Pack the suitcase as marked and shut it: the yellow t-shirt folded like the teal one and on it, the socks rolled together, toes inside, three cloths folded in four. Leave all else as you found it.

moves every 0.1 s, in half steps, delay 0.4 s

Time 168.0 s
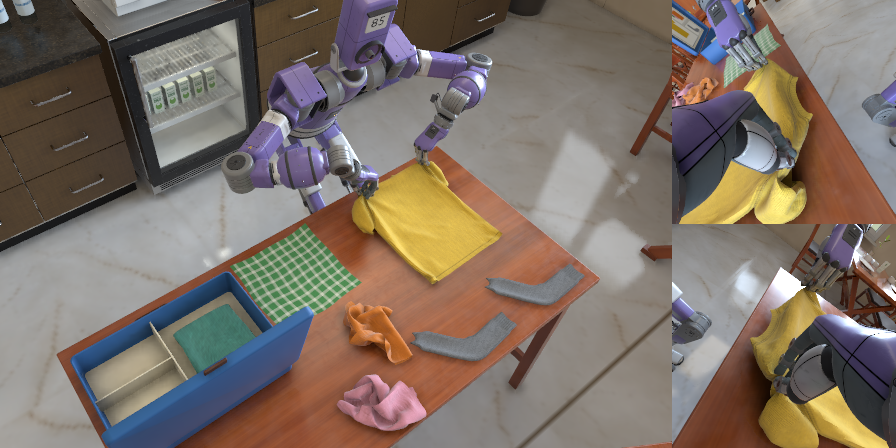C549 R530852583497600498584504554000t516543622i521557624m504555624r487554622e441815565 L582852622503600502575496566000t514459625i521452625m503448626r487453622e632817700

R499528502 L499528502
R500514500 L500516500
hold
hold
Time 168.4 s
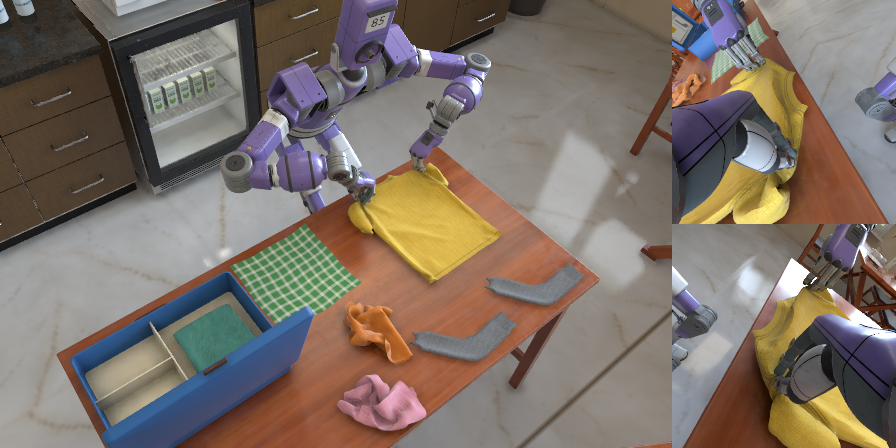C549 R529862585496600497584505554000t516543622i521557624m504555624r487554622e439816566 L581861624504600503575495566000t514459625i521452625m503448626r487453622e632819702

hold
Rt500501499i500498499m500501500r500501500 Lt502489496i499505498m501503498r500498500
Rt500492502i500505501m500508501r500508500 Lt501501499i500492502m501494500r500493500
Rt499482502i500512501m500514501r500512500 Lt501515500i501482501m501483500r499482501
Rt499479502i500515501m500514501r500516500 Lt501520500i501479500m500486499r500481500
Rm500510500 Lt500518500i499484500m500488499
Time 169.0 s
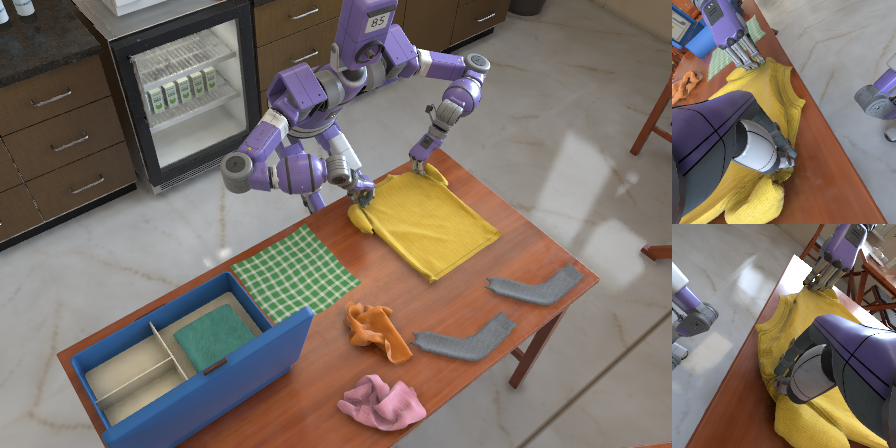C549 R529863585496600497584505554000t516543622i521557624m504555624r487554622e439816566 L581863624504600503575495566000t514459625i521451625m503448626r487453622e631820702

Rm500505500r500508500 Li499490499m500492500r501491499
Lr501493500
hold
Lr500497500
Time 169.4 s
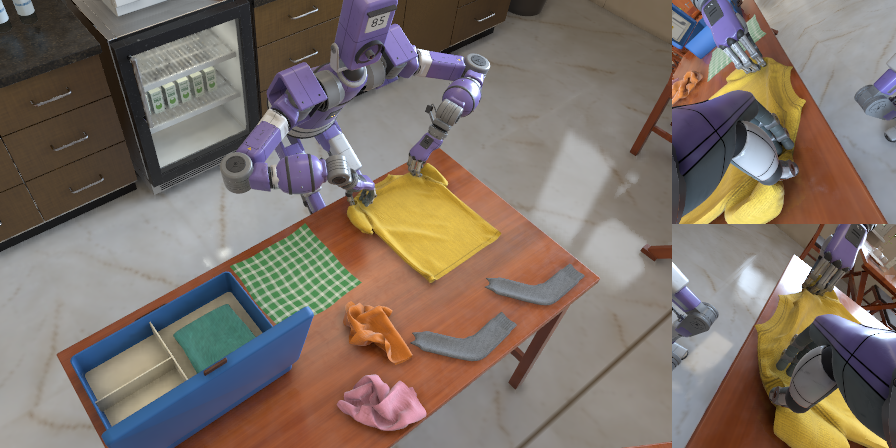C549 R529863585496600497584505554032t515524624i521571625m504570625r487570622e439816566 L581863624504600503575495566028t515475625i522432626m504433625r487434622e631820702

hold
L500498500
R500498500
L500498500
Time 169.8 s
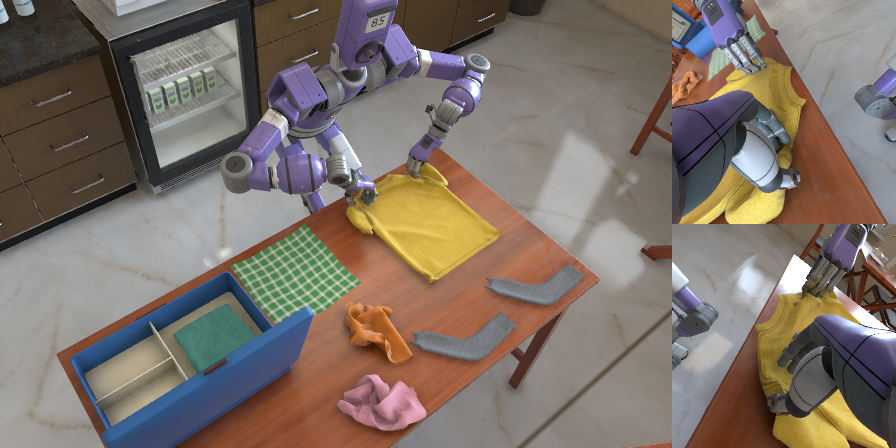C549 R529863585496600497584505554037t515521624i521573625m504572625r487573622e439816566 L581863624504600503575495566036t515479624i521428625m504428625r488427622e631820702

R500496500 L500496500
R500494500 L500494500
R500490500 L500490500
R501486498 L502486501500498500500
R499482497500504500500 L502482501500494500500
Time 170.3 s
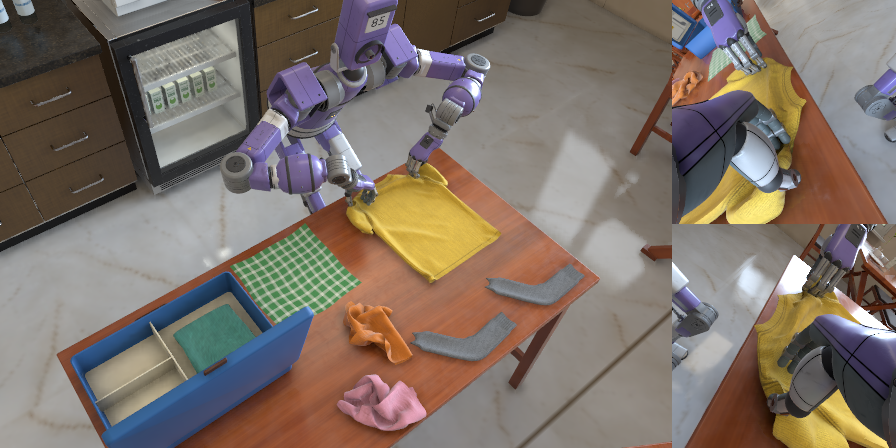C549 R529863585496600497584505554037t515521624i521573625m504572625r487573622e439816566 L581863624504600503575495566036t515479624i521428625m504428625r487427621e631820702

R497472492500510500500 L506472500500490500500
R495460485500516500500 L515460500500484500500
R496452479500522500500 L523452501500480500500
R493450474500524500500 L529450499502478501500
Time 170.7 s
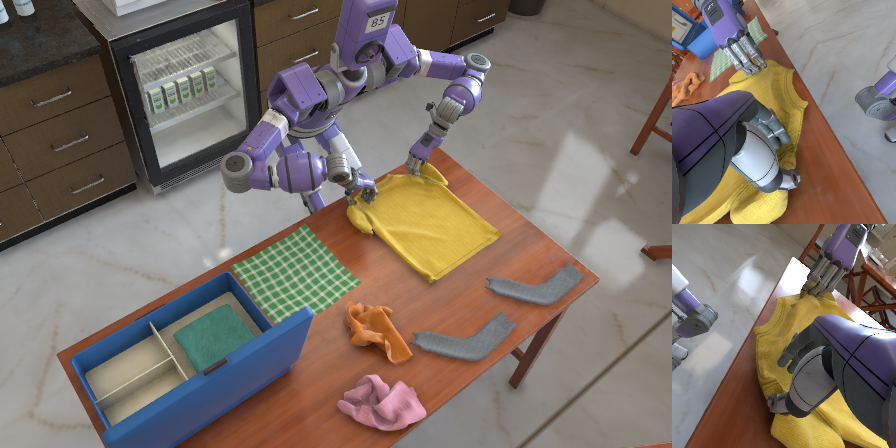C549 R529861584496600497584505554037t515521624i521573625m504572625r487573622e439816566 L581861624504600503575495566036t515479624i521428625m504428625r487427621e632819702

R493452469500524500500 L531452498502474501500
R495456465500528500500 L534458496500470500500
R495464465500530500500 L536464495500470500500
R492466460500532500500 L541464495500468500500
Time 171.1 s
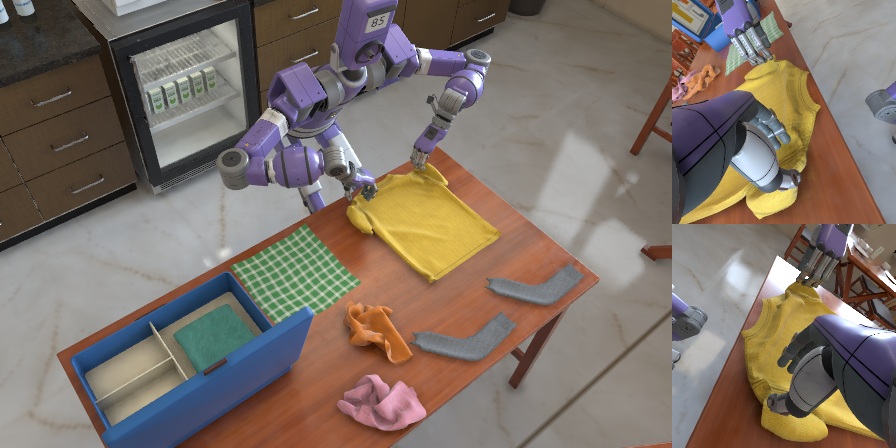C549 R528853581496600497590505544037t515521624i521573625m504572625r487573622e437812566 L584853624504600503567495574036t515479624i521428625m504428625r487427621e632815705

R493468454500532500500 L545468495500468500500
R494468450500532500500 L549470492500468500500
R495476455500530500500 L544476492500472500500
R495482464500522500500 L536482495500478500500
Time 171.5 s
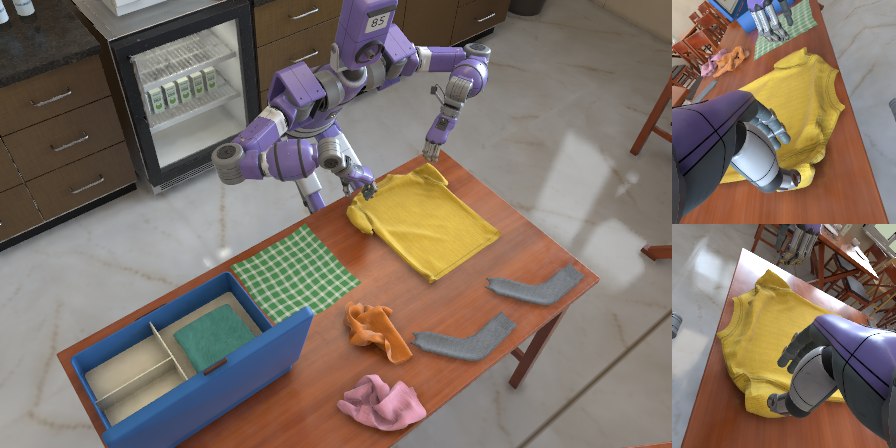C549 R527842573495600498597505522037t515521624i521573625m504572625r487573622e433808568 L593842623502600504547495588036t515479624i521428625m504428625r487427621e632810708

R496488477500514500500 L525488497500486500500
R499496491
hold
hold
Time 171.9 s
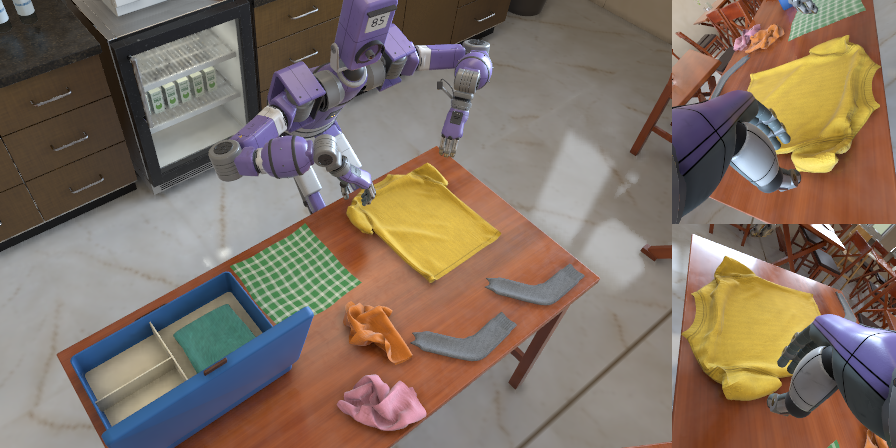C549 R525836563495600500600505499037t515521624i521573625m504572625r487573622e433806569 L602836622501600505526495596036t515479624i521428625m504428625r487427621e631808710

hold
R513500484r500497500 L476500486500504500500t500499500r500503500e505496476
R526502467t501505500i500498500m500499500 L450500469498510499500t501495500i500502500m500502500
R537504452499500497500t500502500i500499500 L432500455498514499500t500498500r500502500
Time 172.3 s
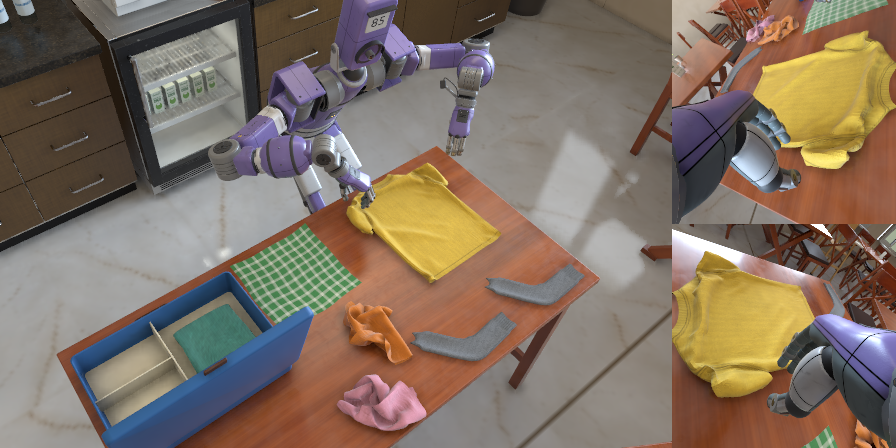C549 R525835561495600500600505495037t515521624i521573625m504572625r487573622e433806569 L605835622501600505522495597036t515479624i521428625m504428625r487427621e631808710

R544504444m500500501e545510473 L417500449500516500500t500498500i500501500m500501500r500501500
R547506443499500497500t500504500i500497500m500498500e547508474 L413500448500518500500t500494499i500503500m500502500
R548508446500500496500t500499500i500501500m500501500 L413500448498518499500t500499500i500501500m500501500
R547510448t500504500i500498500m500499500 L415500448497518501500t500495499i500503499m500502499
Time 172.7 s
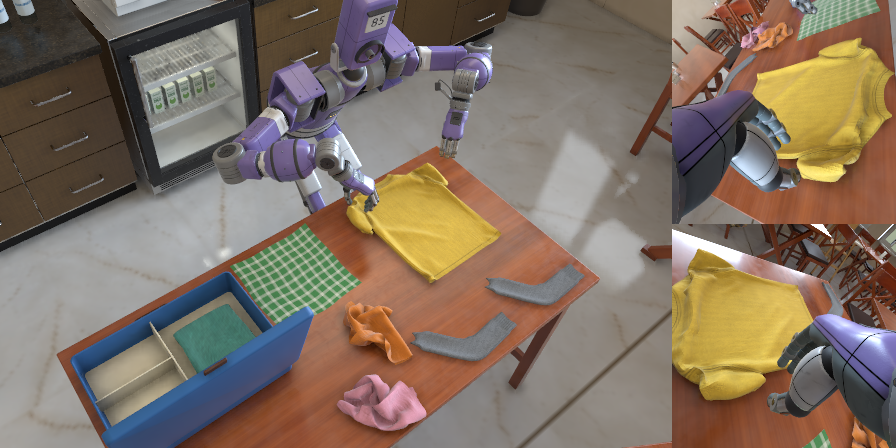C549 R529835557495600500600505495034t515523624i521572625m504572625r487571622e436808567 L597835617501600504527496596033t515476624i521428625m504429625r488430621e633808705

R547510448499500497500t500499500m500499500 L417500449499518502500t500503501i500500501m500501500
R547512448497500497500t500503500i500498500 L421500449499518502500i500500501e478496409
R546514450t501507499i500496499m500497499 L423500450497518501500
R548514450499500497500t500499500i500500501m500499500 L421502451497518501500m500499500
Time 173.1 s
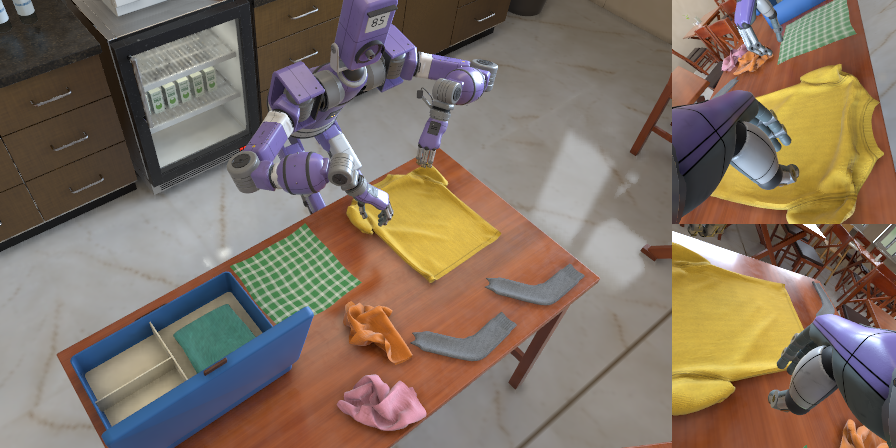C549 R541837543498600500600502495032t515525624i521571625m504571625r487570622e450811560 L576835604502600504541496591027t515473624i521431625m504431625r488430621e633810677

R552516452i500501500 L423506451497518501500
R558518452499498497500 L422514447497516501500
R564522455e570502492 L419524445497514501500i500500499
R569526457499498497500e578500495 L417534445497516501500
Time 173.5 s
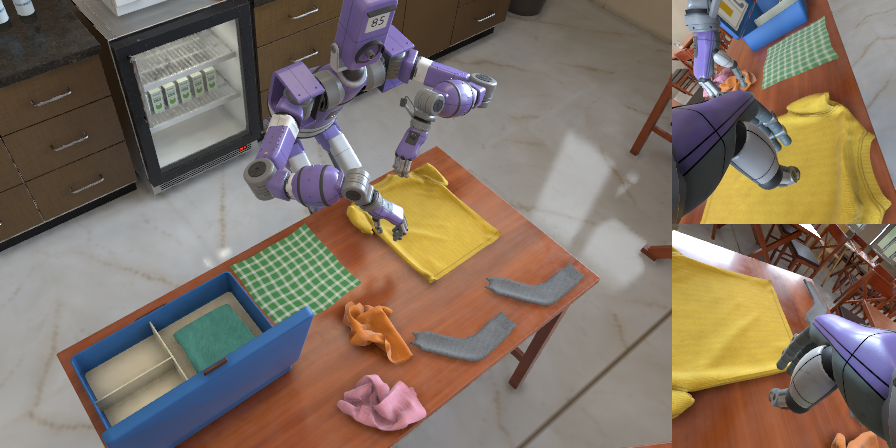C549 R550840533499600500600501495025t516529624i521568625m504569625r487570622e459813557 L561835594502600503552497586029t515475625i521431626m504431625r488430621e628810662

R570528459e582502501 L420540446497516501500
R564530463499498497500e578502504 L429546452497516503500
R555532470 L439548460497514503500
R540532482496498499500 L457544472497514503500
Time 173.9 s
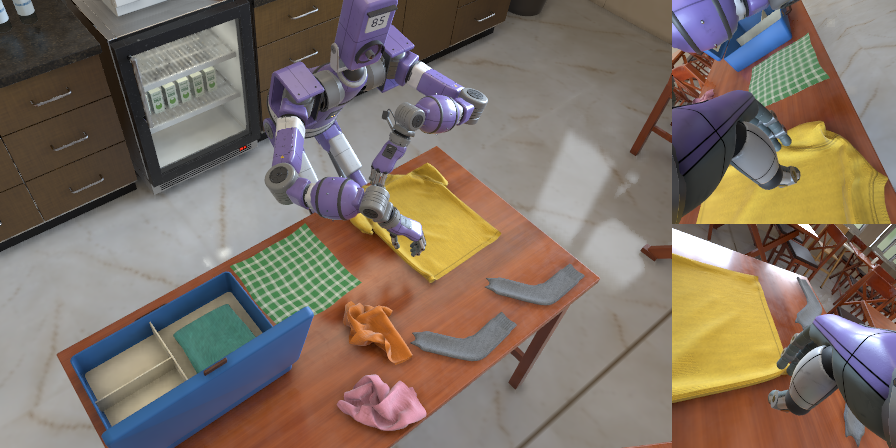C549 R563844523500600500600500496030t515525624i521569625m504569625r487570622e474814554 L543839582502600502562497579030t515475625i521431625m504430625r488430621e618812643

R526530489 L471542482497512501500
R513530494 L487538490497508501500
R507530499 L493538497
R504528500501500498500 L496536499497500503500
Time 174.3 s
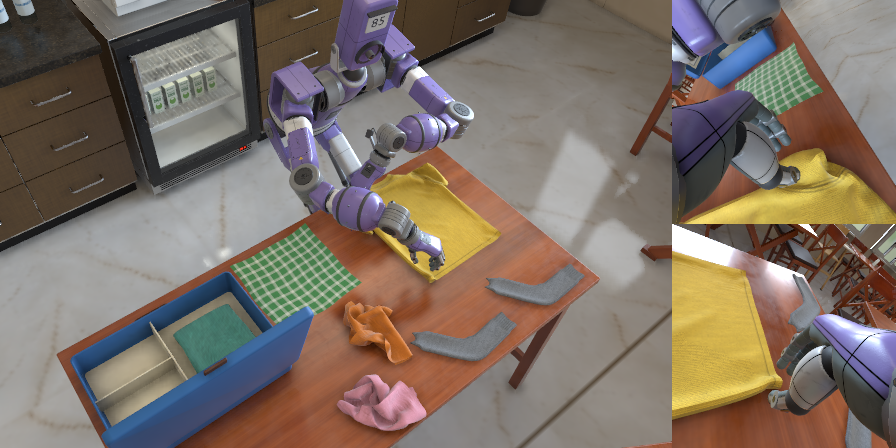C549 R577851516501600500600499498030t515525624i521569625m504569625r487570622e491815555 L528849573501600501571499571030t515475625i521431625m504430625r488430621e606817632

R503528499 L496534499e501516507
R502530501 L496534500
R502528501 L498532499499500502500
R502524501 L500528500
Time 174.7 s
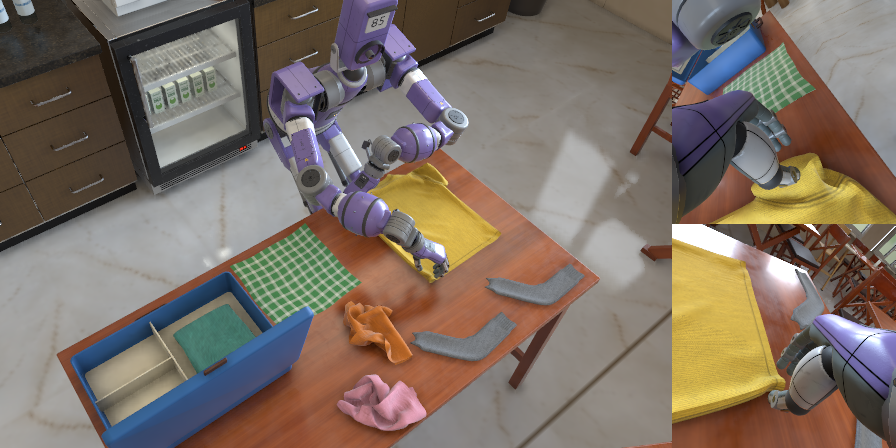C549 R579858515502600499600498499030t515525624i521569625m504569625r487570622e496817556 L525857571500600499574501567030t515475625i521431625m504430625r488430621e602822630

R500518500 L502520501
L500510500
R500502500
hold
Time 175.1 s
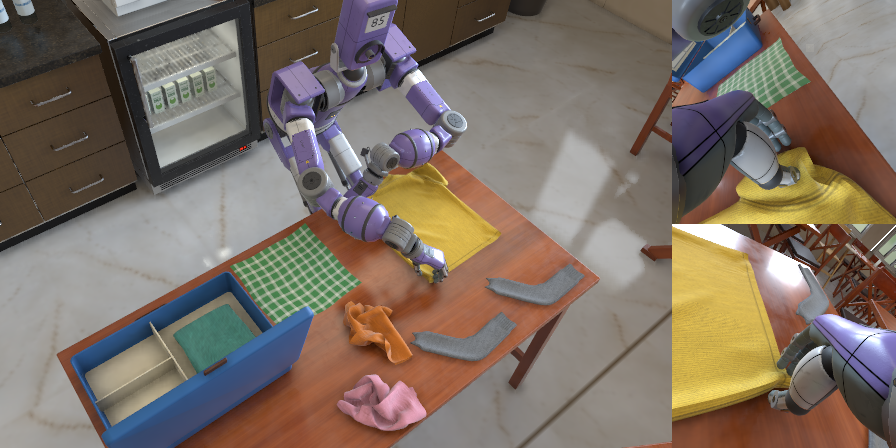C549 R580864515503600500600497499030t515525624i521569625m504569625r487570622e497821557 L524865570498600498574503567030t515475625i521431625m504430625r488430621e602827632

hold
Rt500501500i500499500m500497500r500496500 Lt500496499i500502500m500503500r500502500
Rt500503500i500496500m500495500r500494500 Lt500494500i500504500m500505500r500505500
Rr500494500
Rt500503500i500496500m500495500r500494500 Li500504500m500505500r500505500
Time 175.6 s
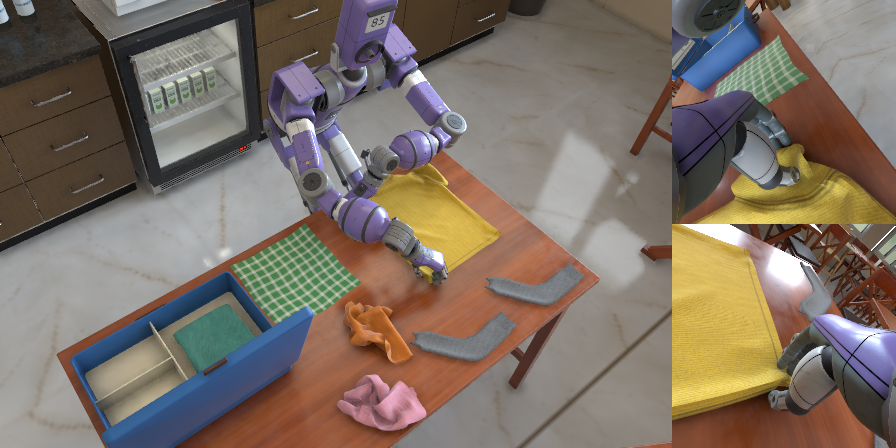C549 R580865515503600500600497499030t515525624i521569625m504569625r487570622e497821557 L524866570498600498574502567030t515475625i521431625m504430625r488430621e602828632

Rt500503500i500496500m500495500r500494500 Lt500495500i500504500m500505500r500505500
Ri500496500m500495500r500494500 Lt501494500i500504500m500505500r500505500
Rt500503500i500496500m500495500r500494500 Li500504500m500505500r500505500
Rt500503500i500496500m500495500r500494499 Lt501494499i500504500m500505500r500505500
Rt500503500i500496500m500495500r500494499 Lt500494499i500504500m500505500r500505500
